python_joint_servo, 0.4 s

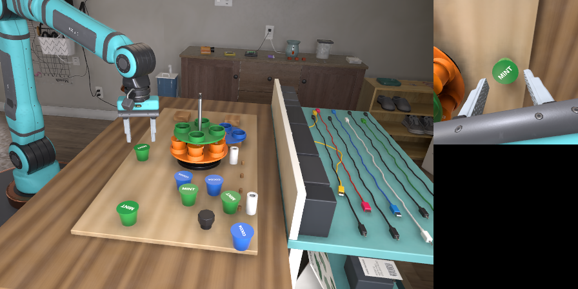R joints 30 3 104 0 73 -129, 600 -305 84, 0 0 -100, -99 -17 0, 59. Camera 820 -1137 492, 0 89 -45, 100 2 4
arm.servo_j([0.516, 0.060, 1.814, 0.003, 1.268, -2.259])
arm.gripper.move(0.059)

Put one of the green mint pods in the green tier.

arm.servo_j([0.515, 0.071, 1.856, -0.002, 1.206, -2.257])
